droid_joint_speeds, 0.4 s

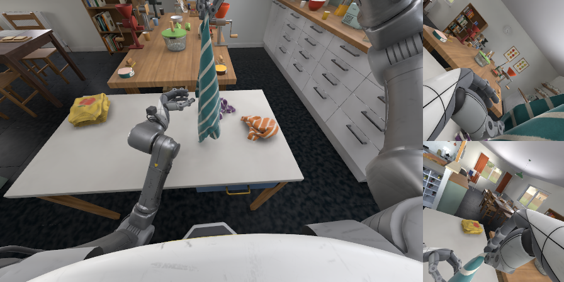R joints 85 55 -36 110 98 -67 19, 598 -32 1323, 7 32 -95, 45 83 31, 0, tips 17 40 134, 25 53 135, 7 56 137, -11 51 132. L joints 12 4 -24 130 -3 -52 98, 602 44 1078, 49 -87 -7, -87 -49 0, 34, tips 14 -25 134, 25 -75 135, 7 -76 135, -11 -76 131. Torso joints 722. Base. Camera 129 -7 1412, 60 -5 -80, -9 -100 0

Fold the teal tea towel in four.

[0.00, 0.00, 0.00, 0.00, 0.00, 0.00, 0.00, 1.00, 0.000, 0.000, 0.000, 0.000, 0.000, 0.000, 0.000, 0.000, 0.000, 0.000, 0.000, 0.000, 0.03, 0.04, -0.05, -0.04, -0.06, 0.03, 0.09, 0.68, 0.000, 0.000, 0.000, 0.000, 0.000, 0.000, 0.000, 0.000, 0.000, 0.000, 0.000, 0.000, 0.001, 0.000, 0.000, 0.000]
